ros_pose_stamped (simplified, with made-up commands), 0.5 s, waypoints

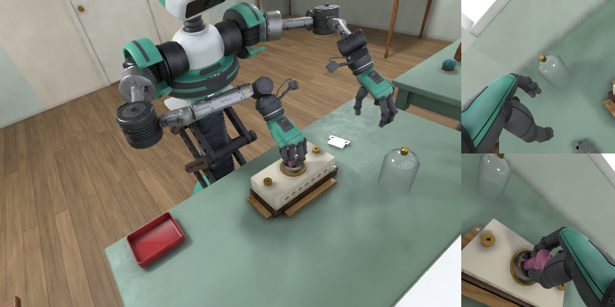R 520 -4 116, -1 -1 -100, 100 -1 -1, 18, tips 15 28 125, 24 61 126, 6 62 125, -10 40 66, -21 39 59. L 579 257 153, 0 0 -100, -100 -1 0, 68, tips 15 -5 125, 24 -88 125, 7 -89 125, -10 -40 66, -22 -39 60. Base. Camera 966 -426 674, -68 35 -64, 56 81 -16
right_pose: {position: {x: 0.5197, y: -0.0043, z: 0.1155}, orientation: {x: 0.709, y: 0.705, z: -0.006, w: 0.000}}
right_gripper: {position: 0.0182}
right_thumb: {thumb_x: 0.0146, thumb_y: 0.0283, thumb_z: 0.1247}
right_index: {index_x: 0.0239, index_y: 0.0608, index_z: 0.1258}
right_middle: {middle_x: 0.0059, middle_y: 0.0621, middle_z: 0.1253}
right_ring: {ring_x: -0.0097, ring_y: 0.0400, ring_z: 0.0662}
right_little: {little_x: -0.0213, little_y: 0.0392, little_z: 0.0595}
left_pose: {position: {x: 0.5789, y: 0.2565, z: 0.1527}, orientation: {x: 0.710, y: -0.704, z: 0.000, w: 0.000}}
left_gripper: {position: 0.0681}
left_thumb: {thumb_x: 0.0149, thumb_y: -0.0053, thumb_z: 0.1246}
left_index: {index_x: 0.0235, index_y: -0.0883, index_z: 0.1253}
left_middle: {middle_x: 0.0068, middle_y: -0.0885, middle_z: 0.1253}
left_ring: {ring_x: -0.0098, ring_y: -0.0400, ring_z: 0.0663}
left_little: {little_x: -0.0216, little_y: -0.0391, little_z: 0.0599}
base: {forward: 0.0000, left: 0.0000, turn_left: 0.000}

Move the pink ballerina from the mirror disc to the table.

right_pose: {position: {x: 0.5201, y: -0.0043, z: 0.1270}, orientation: {x: 0.709, y: 0.705, z: -0.006, w: 0.000}}
right_gripper: {position: 0.0016}
right_thumb: {thumb_x: 0.0159, thumb_y: 0.0396, thumb_z: 0.1216}
right_index: {index_x: 0.0229, index_y: 0.0561, index_z: 0.1238}
right_middle: {middle_x: 0.0060, middle_y: 0.0581, middle_z: 0.1236}
right_ring: {ring_x: -0.0097, ring_y: 0.0400, ring_z: 0.0632}
right_little: {little_x: -0.0203, little_y: 0.0391, little_z: 0.0565}
left_pose: {position: {x: 0.5750, y: 0.2391, z: 0.1522}, orientation: {x: 0.710, y: -0.704, z: 0.000, w: 0.000}}
left_gripper: {position: 0.0685}
left_thumb: {thumb_x: 0.0149, thumb_y: -0.0046, thumb_z: 0.1248}
left_index: {index_x: 0.0235, index_y: -0.0885, index_z: 0.1253}
left_middle: {middle_x: 0.0069, middle_y: -0.0886, middle_z: 0.1252}
left_ring: {ring_x: -0.0099, ring_y: -0.0400, ring_z: 0.0664}
left_little: {little_x: -0.0215, little_y: -0.0391, little_z: 0.0600}
base: {forward: 0.0000, left: -0.0001, turn_left: 0.000}
